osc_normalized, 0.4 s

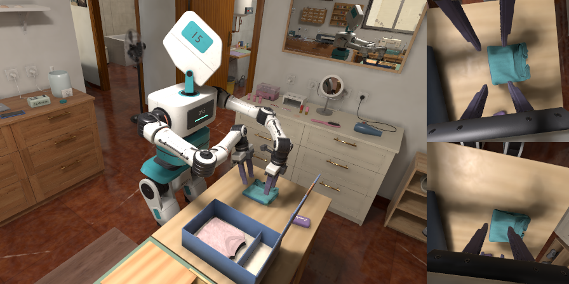R 404 64 107, 29 7 -95, -1 100 7, 54. L 522 63 108, -8 7 -99, 2 100 6, 55. Base. Camera 839 -940 924, -47 73 -50, 82 58 6

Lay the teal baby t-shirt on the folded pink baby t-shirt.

[0.001, -0.015, -0.102, 0.038, 0.069, -0.013, 0.20, -0.005, -0.018, -0.105, 0.042, 0.079, 0.014, 0.19, 0.000, 0.000, 0.000]
